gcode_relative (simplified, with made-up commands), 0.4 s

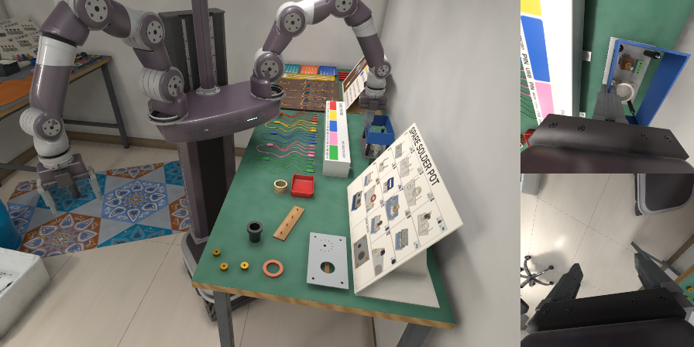R 238 -499 940, 0 0 -100, 0 100 0, 94. L 249 537 908, 1 0 -100, 64 77 0, 2. Base. Camera 1022 -396 1482, -70 40 -58, 50 87 0

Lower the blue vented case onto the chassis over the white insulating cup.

T2 G91 G1 X0.0 Y0.1 Z-21.4 A0.0 B0.0 C0.0 S3.1
